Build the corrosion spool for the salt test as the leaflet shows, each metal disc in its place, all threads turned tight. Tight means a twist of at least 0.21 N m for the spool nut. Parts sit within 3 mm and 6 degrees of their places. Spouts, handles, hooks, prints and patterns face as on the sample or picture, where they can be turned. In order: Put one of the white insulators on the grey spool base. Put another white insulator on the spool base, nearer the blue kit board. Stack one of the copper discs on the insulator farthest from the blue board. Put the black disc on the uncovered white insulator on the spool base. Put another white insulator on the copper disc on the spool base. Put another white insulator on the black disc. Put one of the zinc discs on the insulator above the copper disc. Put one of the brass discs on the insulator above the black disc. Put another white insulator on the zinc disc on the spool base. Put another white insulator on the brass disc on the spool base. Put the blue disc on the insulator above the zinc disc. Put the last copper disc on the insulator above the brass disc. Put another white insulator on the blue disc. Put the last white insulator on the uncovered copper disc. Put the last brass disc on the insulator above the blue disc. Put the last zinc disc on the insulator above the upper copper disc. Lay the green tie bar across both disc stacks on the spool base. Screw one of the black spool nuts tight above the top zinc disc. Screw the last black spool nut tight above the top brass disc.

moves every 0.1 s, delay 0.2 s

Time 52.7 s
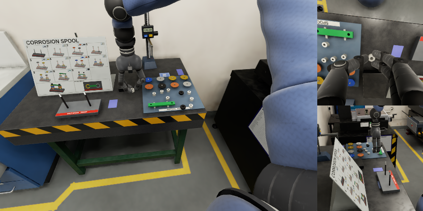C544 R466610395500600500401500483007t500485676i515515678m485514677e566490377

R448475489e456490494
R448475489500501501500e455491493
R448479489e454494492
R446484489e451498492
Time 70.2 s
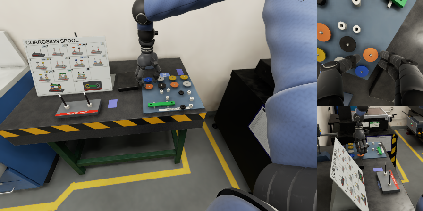C544 R489623425500600500413500450051t500463676i515536678m485536678e583501381

R500500499
R500506499
R500513499
R500515499
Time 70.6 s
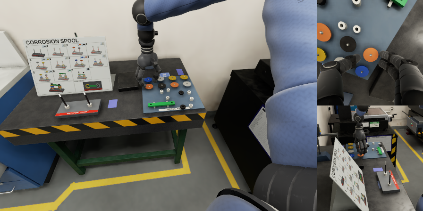C544 R489624425500600500413500450051t500463676i515536678m485536678e583501381

R500512498
R499506498
hold
hold
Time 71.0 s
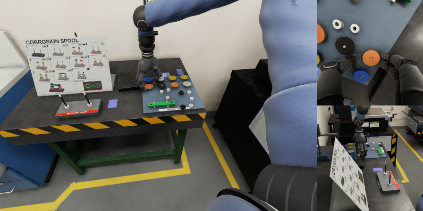C544 R489630425500600500413500450050t500463676i515535678m485536678e582505382

Rt500504500i500496500m500496500
Rt500505500i500495500m500495500
hold
Rt500505500i500495500m500495500
Rt500499500i500500499m500499500
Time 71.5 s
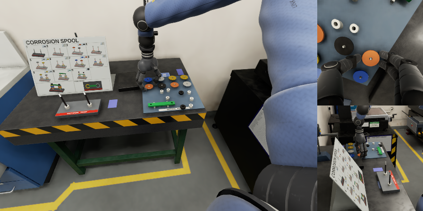C544 R489630425500600500413500450044t500466676i515533678m485533678e583505382

R500499499500500500500t500503499i500497499m500497499
Rt500507498i500494498m500495498
Rt500511497i500492498m500492498
Ri500493499
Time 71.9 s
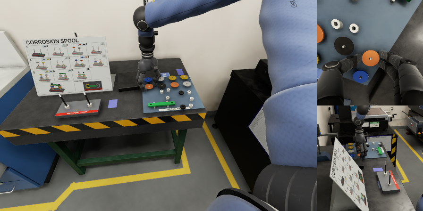C544 R489630425500600500413500450043t500466676i515532678m485532678e583505382

hold
Ri500493499
hold
hold
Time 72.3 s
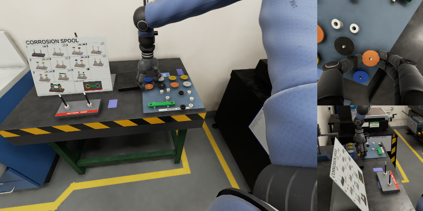C544 R489630425500600500413500450041t500468676i515531678m485531678e583505382

R499490499
R497481498e499490496
R486473494500501500500
R473470488500503500500
R461473483500504500500
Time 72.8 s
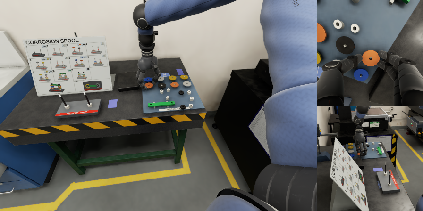C545 R488625425499600500413500450041t500468676i515531678m485531678e581501381

R455476481500505500500e466490501
R452479480500505500500e462490500
R452479480500505500500e461491499
R453478480500505500500
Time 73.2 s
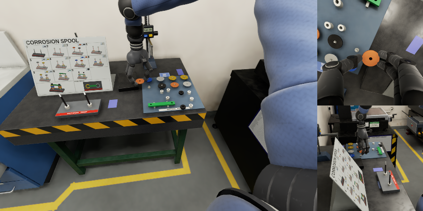C544 R472615418499600500410499456041t500468676i515531678m485531678e569496380

R454478480500505500500
R453479480500505500500
R452479480500505500500e460493495
R452478480500505500500e459492493
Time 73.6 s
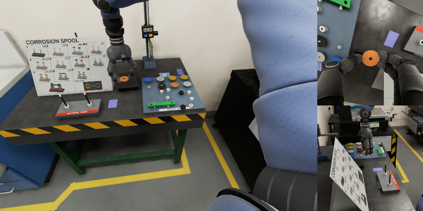C544 R453607410500600500407500463041t500468676i515531678m485531678e553492379

R452478480500504501500e459491491
R453482480500504500500e456484484
R452485480500505500500e454485483
R450491479500505500500e454496487
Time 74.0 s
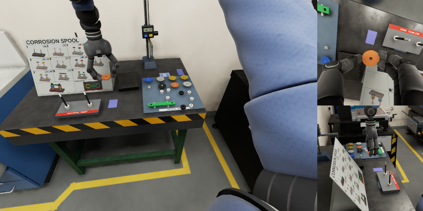C544 R433598402500600500405500469041t500468676i515531678m485531678e535487374

R449497479500505501500e455507492
R450503479500505501500e455511493
R451505479501505501500e455512491
R452505479501505501500e455513490
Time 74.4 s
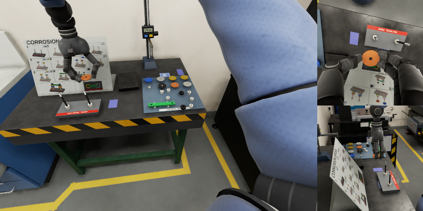C544 R413596394500600500403500476041t500468676i515531678m485531678e516486369

R455505481500505500500e458514489
R465503485500504500500
R476502489
R489500494501501501500
